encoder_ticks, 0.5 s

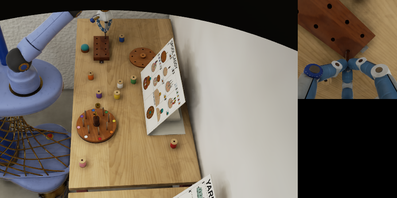R joints -32 55 33 69 -29 64 -36, 440 444 99, 0 1 -100, -21 98 1, 2, tips 0 -8 146, 8 5 146, -9 5 146. Torso joints 533. Base. Camera 482 -1202 1512, 10 62 -78, 100 -7 7
1687,2671,2421,2833,1715,2775,1637,2,0,-8,146,8,5,146,-9,5,146,533,0,0,2048

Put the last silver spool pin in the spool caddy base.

1789,2547,2435,3017,1744,2721,1627,0,0,1,141,-6,-3,138,5,-3,138,533,0,0,2048
